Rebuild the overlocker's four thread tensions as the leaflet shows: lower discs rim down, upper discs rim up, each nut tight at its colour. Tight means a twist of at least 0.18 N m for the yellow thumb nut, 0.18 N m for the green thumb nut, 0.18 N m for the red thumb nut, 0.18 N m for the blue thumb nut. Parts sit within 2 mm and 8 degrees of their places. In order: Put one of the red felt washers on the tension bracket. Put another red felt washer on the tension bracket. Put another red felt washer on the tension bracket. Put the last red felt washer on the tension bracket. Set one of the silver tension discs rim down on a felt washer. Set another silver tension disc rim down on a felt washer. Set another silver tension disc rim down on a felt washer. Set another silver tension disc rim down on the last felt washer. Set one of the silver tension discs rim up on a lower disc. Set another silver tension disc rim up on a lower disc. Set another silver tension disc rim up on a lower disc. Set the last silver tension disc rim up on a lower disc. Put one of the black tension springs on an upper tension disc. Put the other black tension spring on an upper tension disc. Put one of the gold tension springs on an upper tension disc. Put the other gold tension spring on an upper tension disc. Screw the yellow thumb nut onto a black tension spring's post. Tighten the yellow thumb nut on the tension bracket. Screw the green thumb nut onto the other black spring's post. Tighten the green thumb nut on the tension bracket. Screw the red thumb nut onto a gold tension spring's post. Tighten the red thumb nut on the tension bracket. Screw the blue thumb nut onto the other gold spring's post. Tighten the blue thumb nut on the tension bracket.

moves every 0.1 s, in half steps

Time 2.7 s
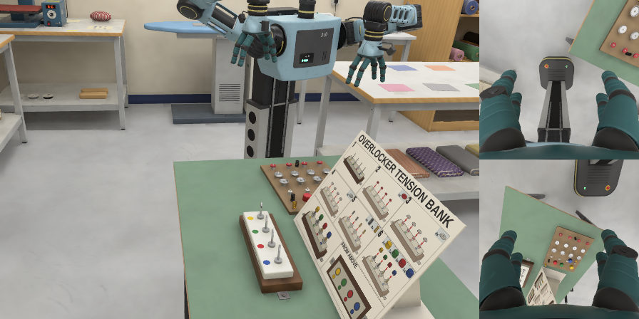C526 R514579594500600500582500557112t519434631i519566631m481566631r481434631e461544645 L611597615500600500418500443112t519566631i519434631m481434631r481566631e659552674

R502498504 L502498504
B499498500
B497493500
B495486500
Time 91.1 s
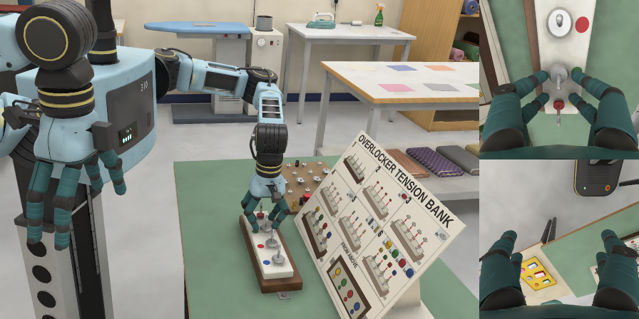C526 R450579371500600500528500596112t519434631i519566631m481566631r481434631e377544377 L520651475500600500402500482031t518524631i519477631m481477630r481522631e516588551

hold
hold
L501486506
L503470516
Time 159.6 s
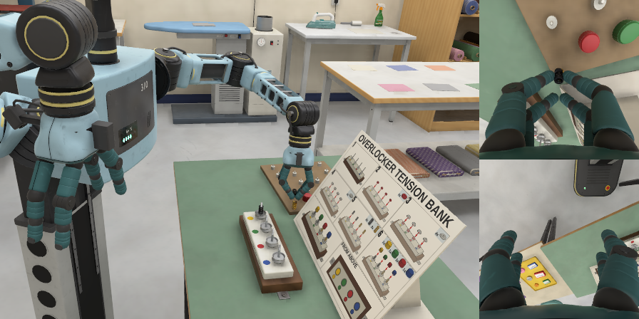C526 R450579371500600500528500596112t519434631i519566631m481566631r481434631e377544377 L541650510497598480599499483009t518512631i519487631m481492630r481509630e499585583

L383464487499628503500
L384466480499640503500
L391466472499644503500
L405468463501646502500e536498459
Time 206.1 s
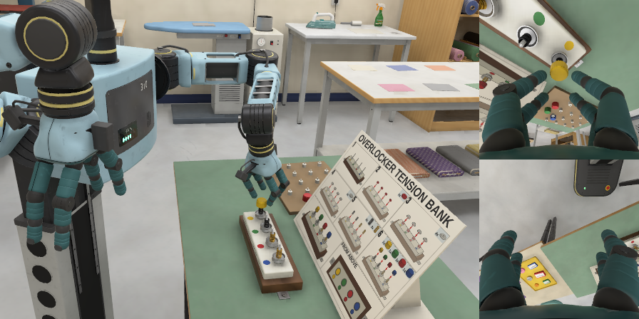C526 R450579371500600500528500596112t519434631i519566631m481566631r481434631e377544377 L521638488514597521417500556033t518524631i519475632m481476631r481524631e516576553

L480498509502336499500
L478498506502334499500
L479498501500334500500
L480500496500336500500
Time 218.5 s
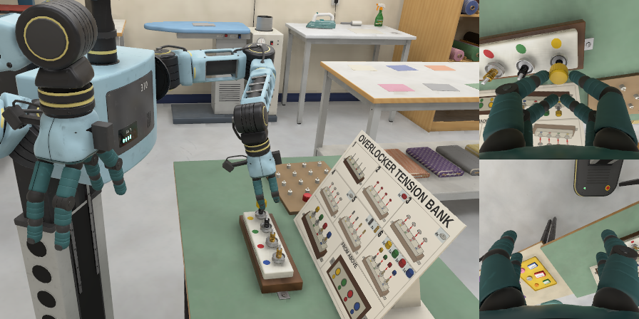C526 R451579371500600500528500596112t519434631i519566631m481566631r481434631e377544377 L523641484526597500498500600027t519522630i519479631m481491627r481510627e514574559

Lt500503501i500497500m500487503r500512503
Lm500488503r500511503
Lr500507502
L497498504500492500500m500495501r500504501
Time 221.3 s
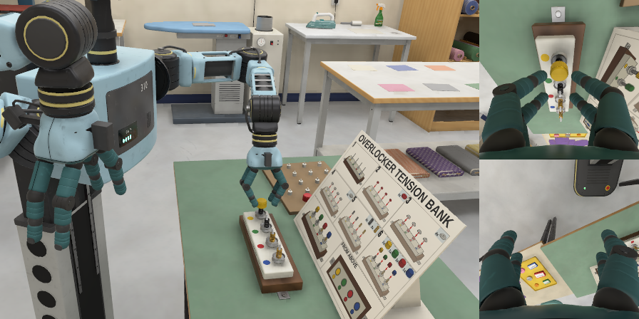C526 R450579371500600500528500596112t519434631i519566631m481566631r481434631e377544377 L520639481506597476597500525032t518524631i519476631m481476631r481524631e510578570

L516510510498336501500
L514512511497342499500t500494500i500506500m500506500r500495500e517502465
L510508511499380498500t500488500i500512500m500513500r500489500e515500471
L506504508499426498500t500488500i500512500r500489500
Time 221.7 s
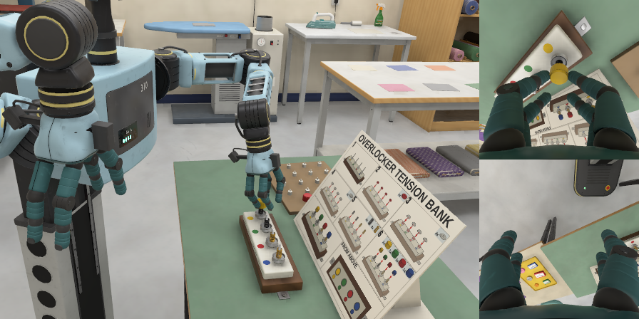C526 R450579371500600500528500596112t519434631i519566631m481566631r481434631e377544377 L522641482521597486556500583023t518519631i519480631m481480631r481520631e511579566

Lt500499499i500503499m500503499r500498499
L499502503500486500500t500492495i500515493m500510494r500490495
Lt500484491i500526486m500520488r500481489
Lt500480490i500531483m500524485r500476486
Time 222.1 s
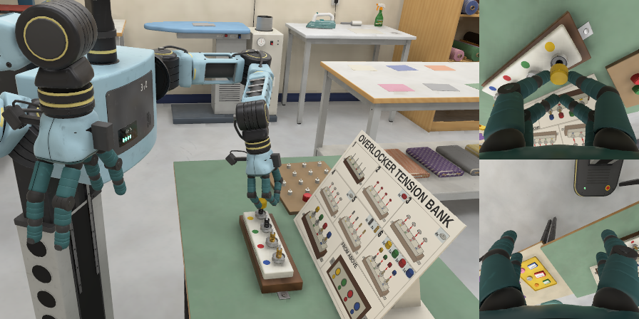C526 R450579371500600500528500596112t519434631i519566631m481566631r481434631e377544377 L523641482523597489542500591019t518517630i519483631m481495626r481507626e512579564

Lm500517490r500483490
Lt500480491i500531484m500516491r500483491
hold
hold
L495498498500548500500
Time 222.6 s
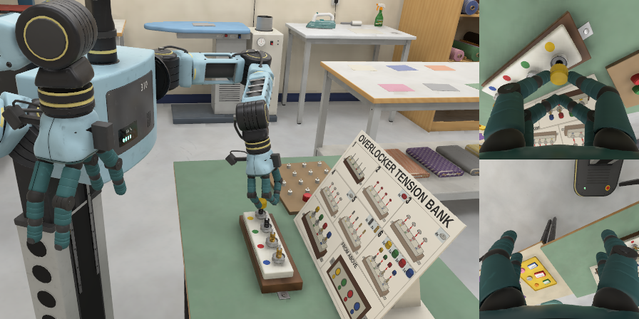C526 R450579371500600500528500596112t519434631i519566631m481566631r481434631e377544377 L522641482523597489543500590018t518517630i519483631m481495626r481506626e512579564

L490498494500598500500
L485498492500638500500
L483498492500652500500
L480498496497658499500e491494518
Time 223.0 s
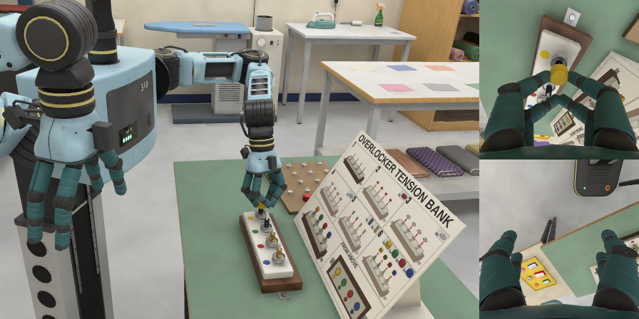C526 R451579371500600500528500596112t519434631i519566631m481566631r481434631e377544377 L521641481512597479586500551018t518517630i519483631m481495626r481506626e510579569

L479498499497660499500
L479498503497662499500
L479498508498660501500
L481498511500660500500
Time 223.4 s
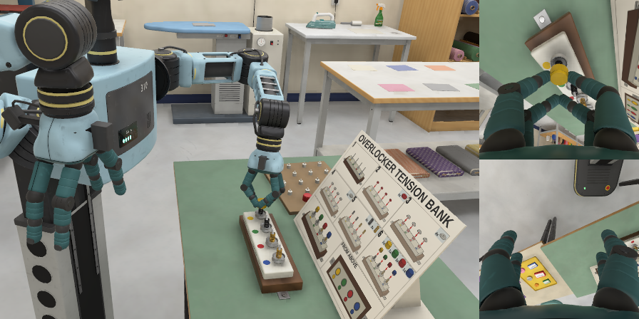C526 R450579371500600500528500596112t519434631i519566631m481566631r481434631e377544377 L517641481489597477590500457018t518517630i519483631m481495626r481506626e510579569

L483498515500662500500
L486498518500662500500
L490498520498662501500e520498453
L495498522498662501500e519496447
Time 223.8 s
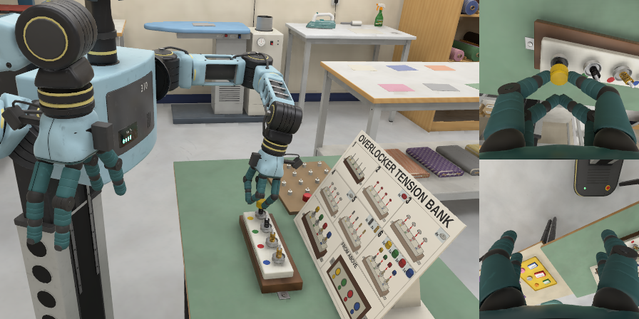C526 R450579371500600500528500596112t519434631i519566631m481566631r481434631e377544377 L515641483475597494525500403018t518517630i519483631m481495626r481506626e513580562

L498498523500660500500e518492445
L501498521500660500500e516492446
L506498522500660500500e513490456
L510498517500662500500
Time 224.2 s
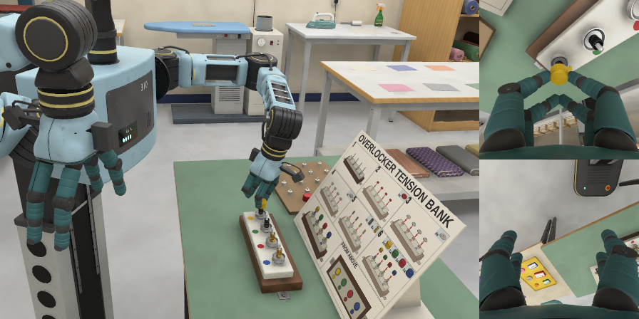C526 R450579371500600500528500596112t519434631i519566631m481566631r481434631e377544377 L515641487479597515442500419018t518517630i519483631m481495626r481506626e516579555

L514498516500662500500
L515498513500662500500
L517498508500658500500
L515498504500640500500
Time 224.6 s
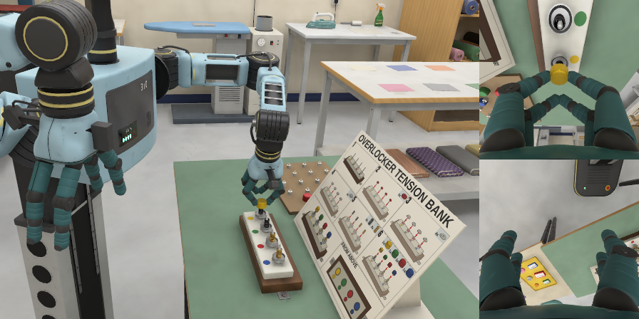C526 R450579371500600500528500596112t519434631i519566631m481566631r481434631e377543377 L518641488498597525400500492018t518517630i519483631m481495626r481506626e517577550

L513498500500622500500
L511498499500608500500
L510498498500600500500
L509498496500598500500e497484512
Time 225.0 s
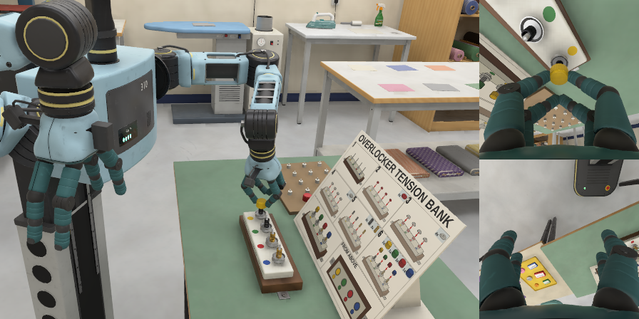C526 R450579371500600500528500596112t519434631i519566631m481566631r481434631e377543377 L521641488513597522413500549018t519517630i519483631m481495626r481506626e517576551

L507496497502592499500
L505496497500568500500
hold
L500498500
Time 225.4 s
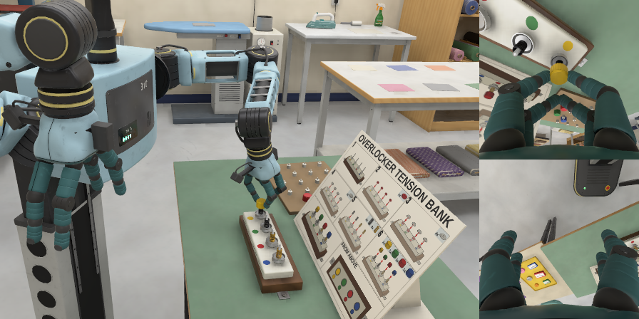C526 R450579371500600500528500596112t519434631i519566631m481566631r481434631e377543377 L522641487520597517434500576018t519517630i519483631m481495626r481506626e516574553

hold
Lt500481493i500532483
hold
L498498501500506500500
L499498498500528500500
L501498497500550500500
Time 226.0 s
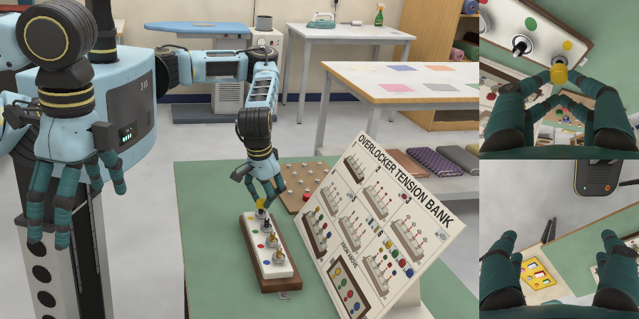C526 R451579371500600500528500596112t519434631i519566631m481566631r481434631e377543377 L522641487520597516439500579018t520517630i519483631m481495626r481506626e516574553

L501498497500548500500
L499498498500532500500
hold
L498498501t498481492i501532482
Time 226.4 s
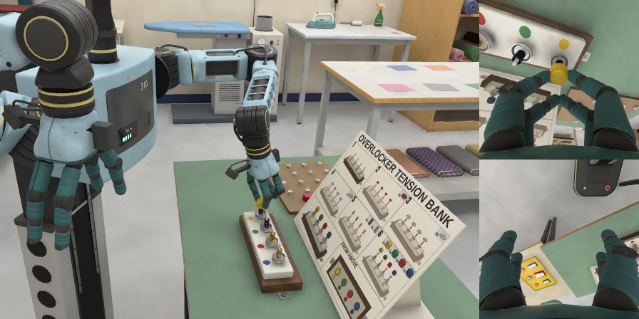C526 R450579371500600500528500596112t519434631i519566631m481566631r481434631e377543377 L523641486523597511455500589018t520516630i519483631m481495626r481506626e516573555

hold
Li501532482
L498498501500502500500t499485494i501525488m500513493r500488493
Lt500495498i500509497m500504498r500496498
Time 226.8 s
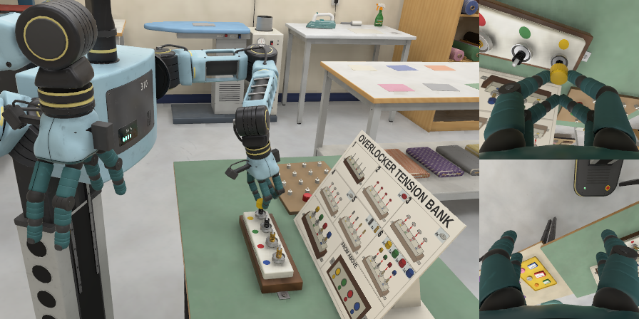C526 R450579371500600500528500596112t519434631i519566631m481566631r481434631e377543377 L522641486523597511456500590018t519516630i519483631m481495626r481506626e516573555

Lt500501500i500499500m500499500r500501500
Lt500503500i500497500m500497500r500503500
L499498503t500505500i500495500m500495500r500505500
Lt499506500i500494499m500489502r500511502
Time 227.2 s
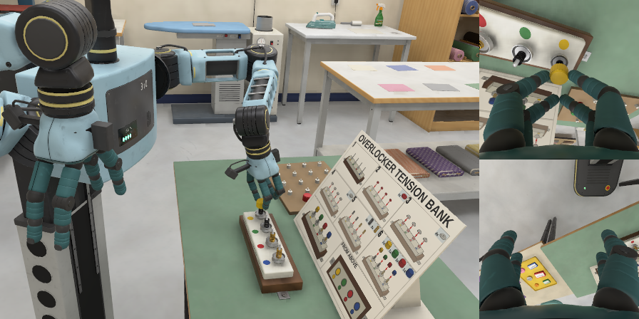C526 R450579371500600500528500596112t519434631i519566631m481566631r481434631e377543377 L522641486523597511457500590025t520520630i519479631m481492626r481509626e516573555

Li500496500m500487504r500512504
Lt499502501i500498500m500488504r500511504
hold
Lm500495501r500505501
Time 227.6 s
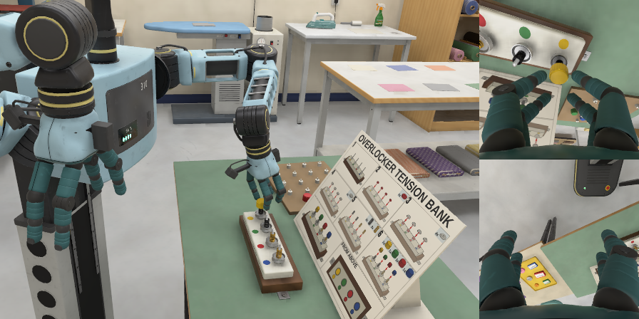C526 R450579371500600500528500596112t519434631i519566631m481566631r481434631e377543377 L523641486523597511457500590033t519524631i519476631m481479630r481521630e516573555

L499496503t500501500i500499500m500496501r500504501
L499484503
L497468504500498500500
L497458512500490500500
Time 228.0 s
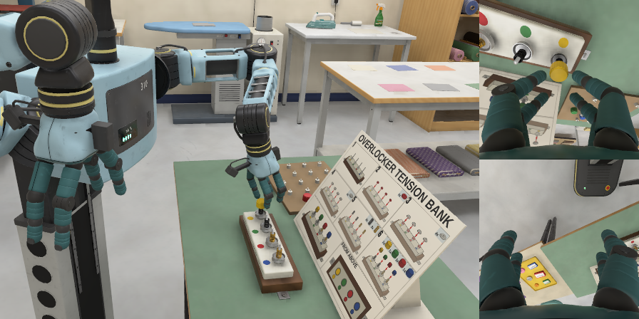C526 R450579371500600500528500596112t519434631i519566631m481566631r481434631e377543377 L523640486523597511457500590034t519525631i519475631m481476631r481524631e515572555

L498454523500478500500m500499500
L499466545500456500500
L500482564500432500500
L503500585500402500500
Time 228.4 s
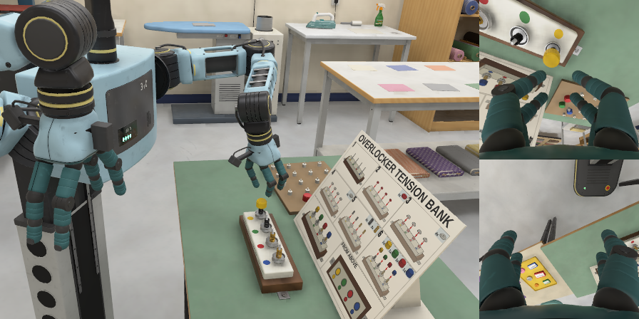C526 R450579371500600500528500596112t519434631i519566631m481566631r481434631e377543377 L522634490521597514444500583034t519525631i519475631m481475631r481525631e514570559

L504514598500376500500
L506522601500360500500
L509526598503352501500e473514555
L514524586503350501500
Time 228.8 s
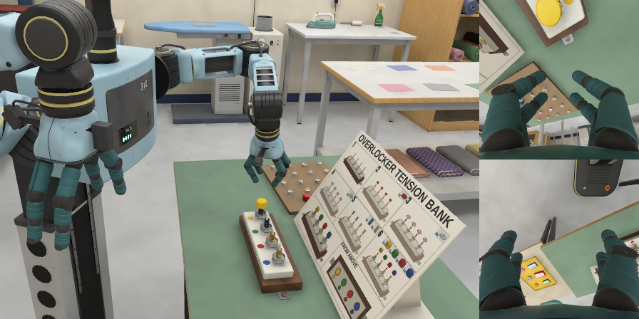C526 R450579371500600500528500596112t519434631i519566631m481566631r481434631e377543377 L523636507506597524403500522034t519525631i519475631m481475631r481525631e510573569

L519524577503350501500
L527522567502350499500
L535524559502350499500
L543524548502350499500
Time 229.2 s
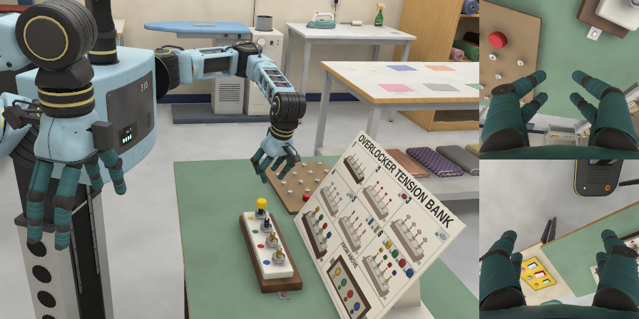C526 R450579371500600500528500596112t519434631i519566631m481566631r481434631e377544377 L526640518485597521417500444034t519525631i519475631m481475631r481525631e505576576

L551522538500350500500e481508529
L559522527500350500500
L568522518499348498500
L578524512502348499500
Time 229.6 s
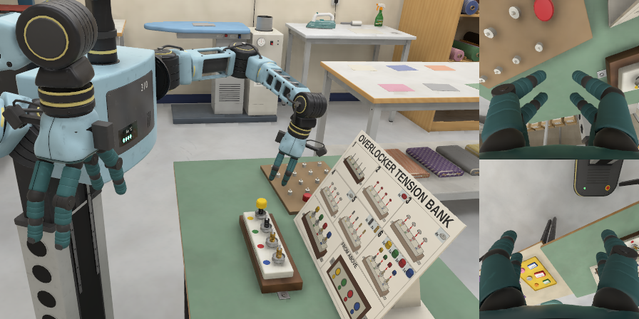C526 R450579371500600500528500596112t519434631i519566631m481566631r481434631e377544377 L534643522474596506475500403034t519525631i519475631m481475631r481525631e503577580

L587524505502350499500
L597524498502350499500
L603526493501352497500e514510482
L603526489501362497500e518508476
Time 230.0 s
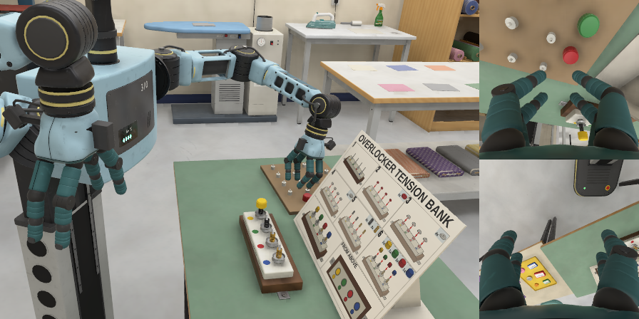C526 R451579371500600500528500596112t519434631i519566631m481566631r481434631e377544377 L550648522478596485562501422035t519525631i519475631m481475631r481525631e504579579

L598524487498380496500e520506473
L576522488498412496500
L553518490498442496500
L529510495501468497500
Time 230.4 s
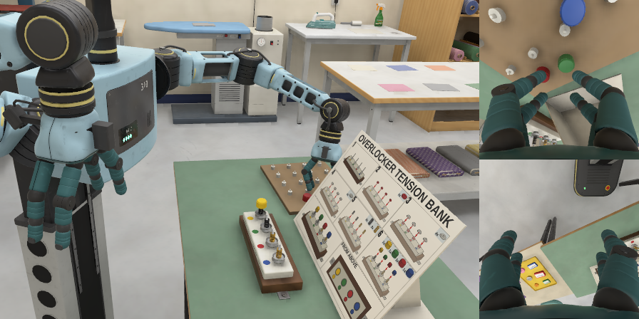C526 R451579371500600500528500596112t519434631i519566631m481566631r481434631e377543377 L563652521490596476594501467035t519525631i519475631m481475631r481525631e506580575

L512504497501486497500
hold
hold
hold
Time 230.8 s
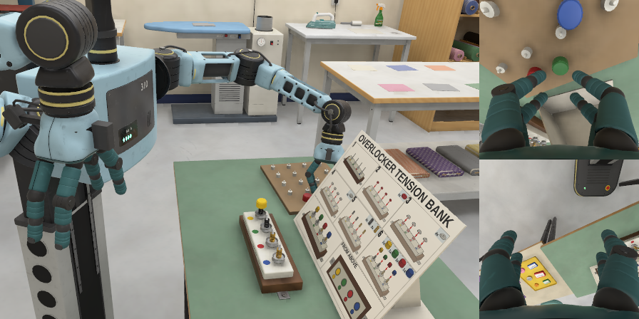C526 R450579371500600500528500596112t519434631i519566631m481566631r481434631e377543377 L565652520492597475596501473035t519525631i519475631m481475631r481525631e507581574

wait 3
L497498499
hold
hold
L499510498
L500520500
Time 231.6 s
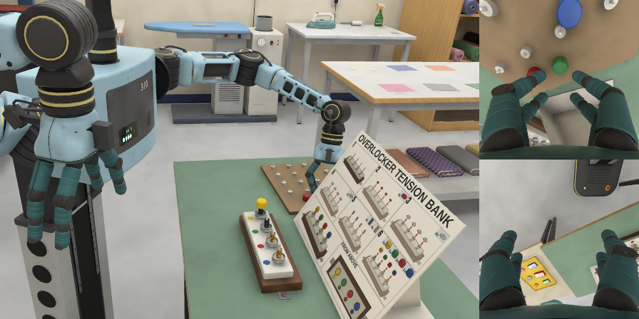C526 R450579371500600500528500596112t519434631i519566631m481566631r481434631e377543377 L565652520493597475596500472035t519525631i519475631m481475631r481525631e507581574

L498528501
L499528503t500495500i500505500m500505500r500494500
L496524502
L498516501t500495500i500505500m500505500
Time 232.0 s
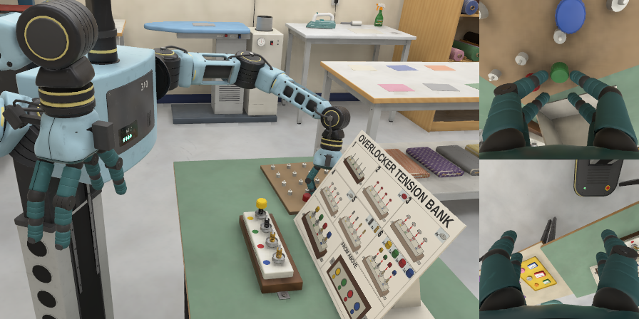C526 R451579371500600500528500596112t519434631i519566631m481566631r481434631e377543377 L565657520492597475596501472027t519521631i519478631m481479631r481520631e507582573

L498510501t500495500i500505500m500505500r500496500
Lt500497499i500504499m500504499r500496499
Lt500495498i500508497m500508497r500491497
Lt500495498i500508497
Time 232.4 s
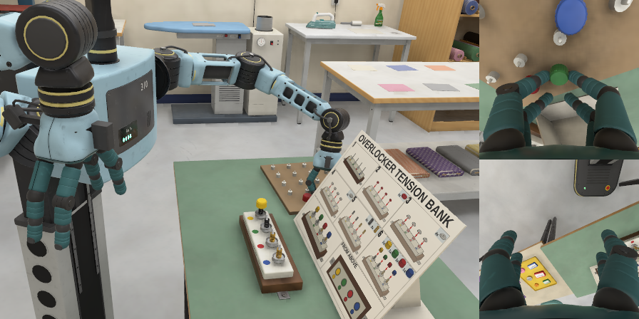C526 R450579371500600500528500596112t519434631i519566631m481566631r481434631e377543377 L565658520493597476596500472022t519519631i519481631m481485630r481514630e507583573

Lt500494499i500509498m500506498r500493498
hold
hold
Lt500495498
L498498501
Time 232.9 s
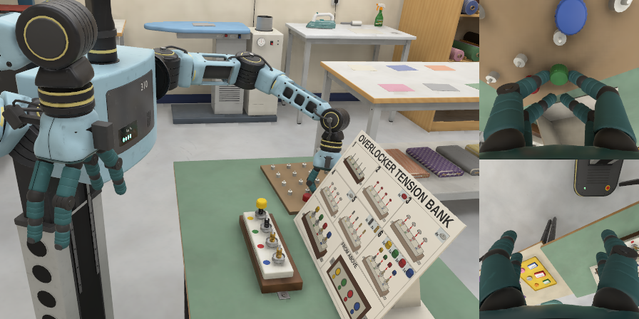C526 R450579371500600500528500596112t519434631i519566631m481566631r481434631e377543377 L565658520493597476596500472022t519519631i519481631m481489628r481509628e507583573

L498486501
L496472500
L482460500499494498500
L464456499499488498500
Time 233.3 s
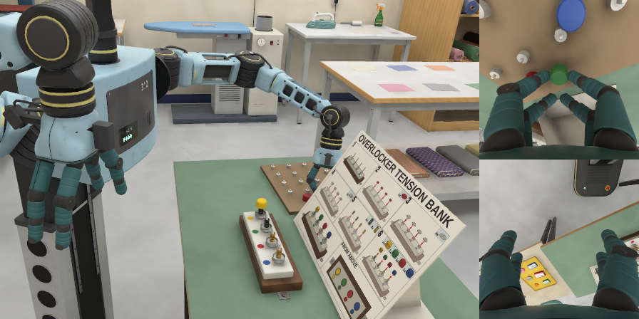C526 R451579371500600500528500596112t519434631i519566631m481566631r481434631e377543377 L565655520493597476596500473022t519518631i519481631m481489628r481509628e507582574

L441458497500480500500
L419460492498470501500
L394460482498456501500
L375458469498442501500
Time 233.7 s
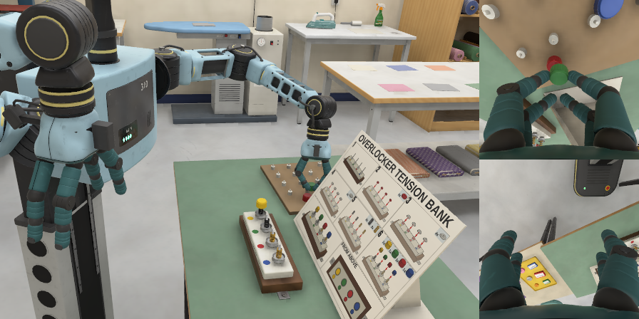C526 R451579371500600500528500596112t519434631i519566631m481566631r481434631e377543377 L554649519498597475599499487022t519518631i519481631m481489628r481509628e500579583

L364456451499432503500
L365454431499424503500
L379454409499420503500
Re500502500 L398454391499418503500e539480461
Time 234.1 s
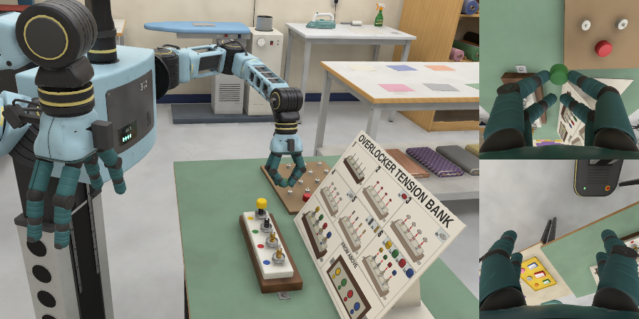C526 R450579371500600500528500596112t519434631i519566631m481566631r481434631e377543377 L534642509508597476597499526022t519518631i519481631m481489628r481509628e494577589

L420456372496418502500
L441460362498420501500
L464474358498426501500
L481486361498434501500
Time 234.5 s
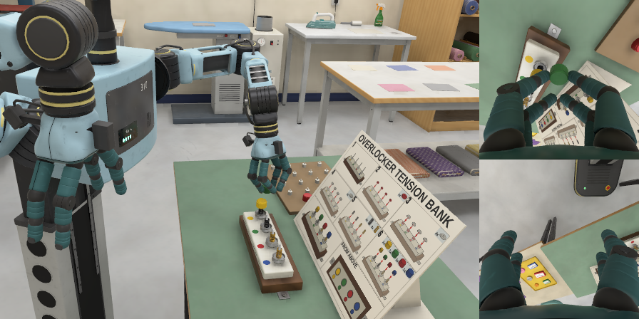C526 R451579371500600500528500596112t519434631i519566631m481566631r481434631e377543377 L524636488517597481576499564022t519518631i519481631m481489628r481509628e507574574

L494496375497446499500e564492364
L500502396497458499500e544494382
L502506428497472499500
L503508454497482499500
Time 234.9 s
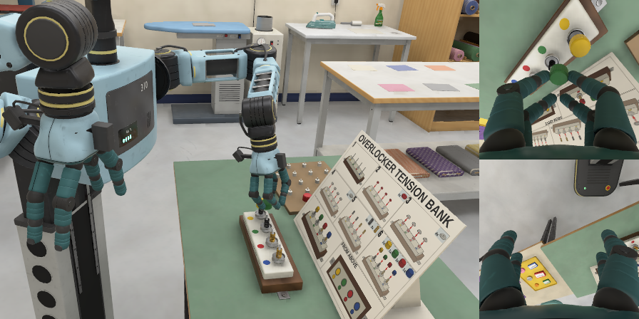C526 R451579371500600500528500596112t519434631i519566631m481566631r481434631e377544377 L524636470521597486557499582022t519518631i519481631m481489628r481509628e516573554

hold
L501504493
hold
Lt500496499i500510496
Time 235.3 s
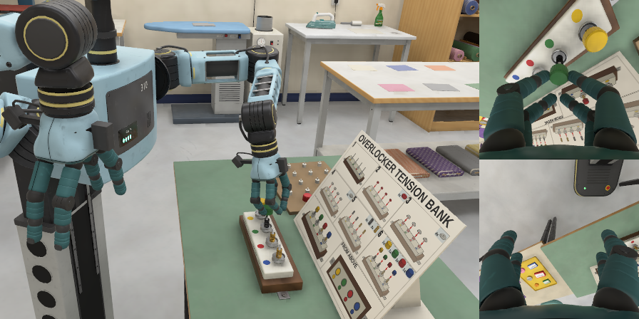C526 R450579371500600500528500596112t519434631i519566631m481566631r481434631e377544377 L525636468522597486554500584022t519518631i519481631m481489628r481509628e517573551

hold
hold
hold
hold
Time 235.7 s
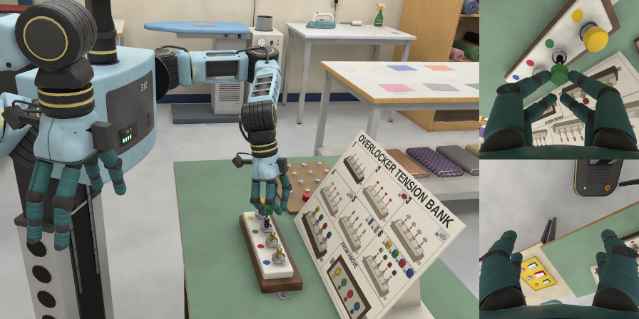C526 R450579371500600500528500596112t519434631i519566631m481566631r481434631e377544377 L525637467522597486554500584022t519519631i519482631m481489628r481509628e517573551

L500500504i500508498
hold
hold
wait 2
L497502504
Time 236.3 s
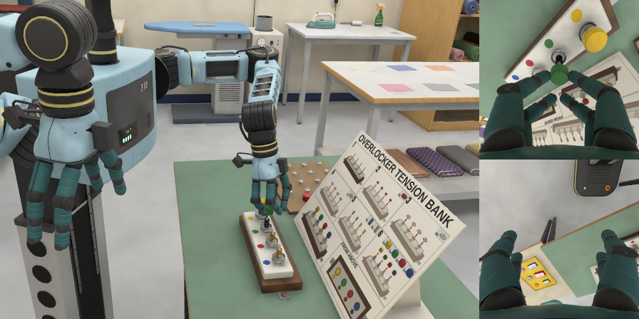C526 R450579371500600500528500596112t519434631i519566631m481566631r481434631e377544377 L525637468522597486554500584022t519519631i519481631m481489628r481509628e517573551

L496506502
L496508502
L498510501
L499510503
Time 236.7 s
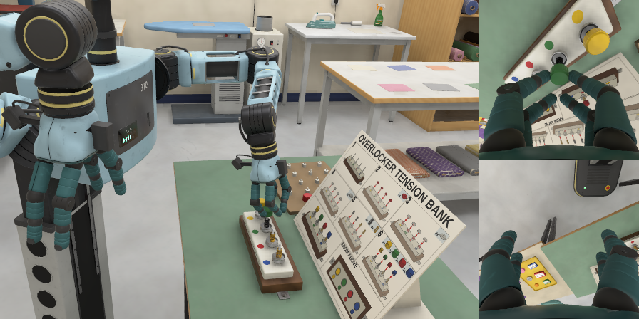C526 R450579371500600500528500596112t519434631i519566631m481566631r481434631e377544377 L525638468522597486554500584022t519519631i519481631m481489628r481509628e517574551

L499510503
L499510503
L499510503
L499508503
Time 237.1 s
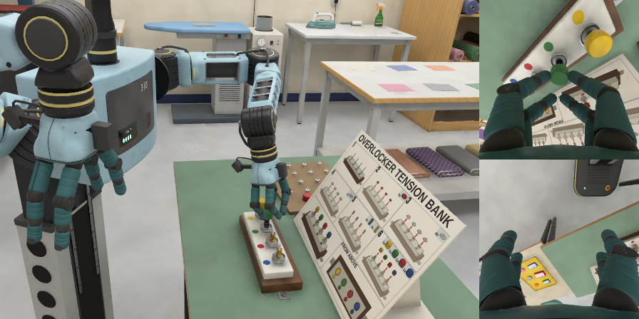C526 R450579371500600500528500596112t519434631i519566631m481566631r481434631e377544377 L525640468522597486554500584022t519519631i519481631m481489628r481509628e517575551

L499506503
L499504503
hold
hold
hold
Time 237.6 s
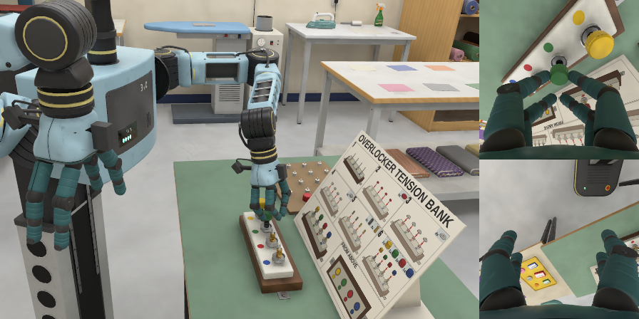C526 R450579371500600500528500596112t519434631i519566631m481566631r481434631e377544377 L525640468522597486554500584022t519519631i519481631m481489628r481509628e517575551

L495500498500548500500t500493498i500511496m500502499r500498499
L491500495500596500500t500489497i500517493m500508497r500493497
L486500493500636500500t500487496i500520492m500511496r500490495
L482500495498652501500t500487496i500520492m500510496r500491496e496504524
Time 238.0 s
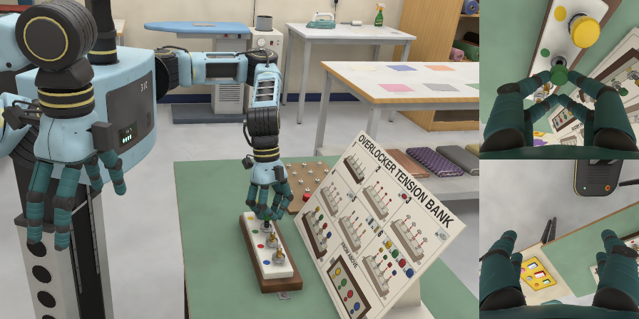C526 R450579371500600500528500596112t519434631i519566631m481566631r481434631e377544377 L524641467515597480582500558020t519518631i519482631m481493627r481506627e516576554

L479500499498658501500
L479500501498660501500
L478500506498660501500
L480500509498660501500
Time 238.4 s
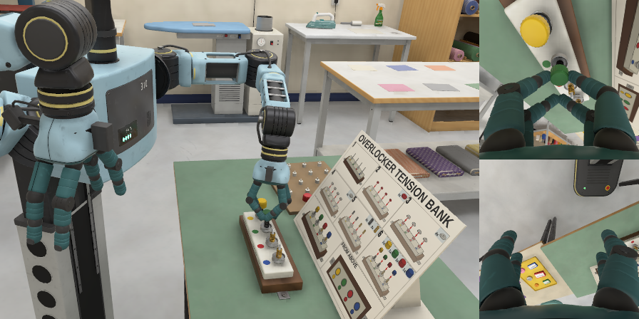C526 R450579371500600501528500596112t519434631i519566631m481566631r481434631e376543377 L520641466494597476597501476019t519518631i519483631m481494627r481505627e516577555

L482500513498660501500
L485500516498660501500
L487500519498662501500
L492500521498662501500
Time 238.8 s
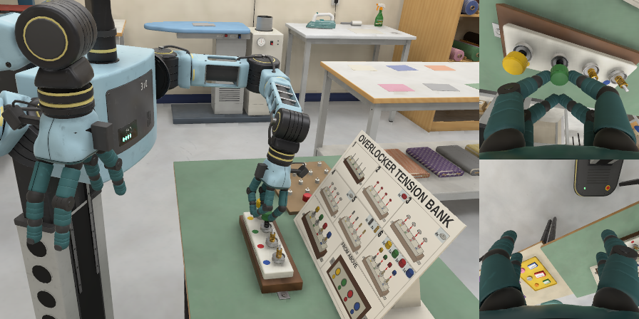C526 R450579371500600500528500596112t519434631i519566631m481566631r481434631e376543377 L518641469476597492534501406019t519518631i519483631m481494627r481505627e517579549

L497500521500660500500
L500500522500660500500e507492444
L504500522500660500500e504488452
L508500521500660500500e502488457
